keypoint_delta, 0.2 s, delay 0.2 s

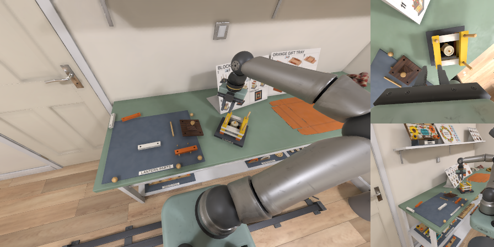R 205 418 459, 0 100 0, 85 0 -52, 26. Base. Camera 589, 0 75 66, 100 0 0

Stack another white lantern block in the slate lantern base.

R389517467499501516503501485
